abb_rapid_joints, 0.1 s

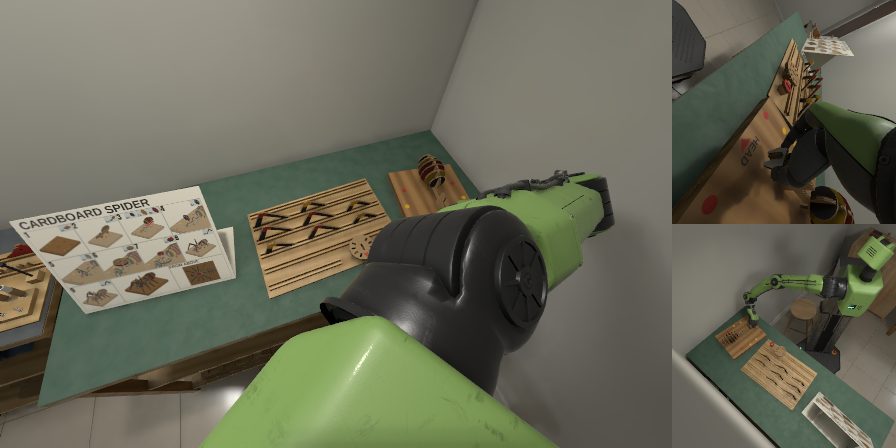R joints -51 60 36 68 5, 82 -648 76, 39 -31 -87, 65 76 2, 16, tips 15 27 124, 15 69 125, 6 45 62, -10 43 56. Torso joints 828. Base. Head -52 58. Camera 92 -55 768, 33 -42 -85, -79 -62 0
MoveAbsJ [-51.4,59.8,36.5,67.7,4.8], vmax, fine, tool0;
g_MoveTo 15.9;
Set_thumb [14.9,26.5,124.4];
Set_index [15.1,69.5,125.3];
Set_middle [6.2,45.3,62.2];
Set_ring [-9.9,43.2,56.1];
Set_torso [827.6];
Set_base [0.0,0.0,0.0];
Set_head [-52.0,57.9];

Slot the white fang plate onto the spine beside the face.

MoveAbsJ [-51.3,59.7,36.4,67.7,4.7], vmax, fine, tool0;
g_MoveTo 0.8;
Set_thumb [15.3,36.7,121.7];
Set_index [16.5,58.3,122.8];
Set_middle [6.2,45.3,62.1];
Set_ring [-9.9,43.3,56.1];
Set_torso [826.1];
Set_head [-51.9,58.0];
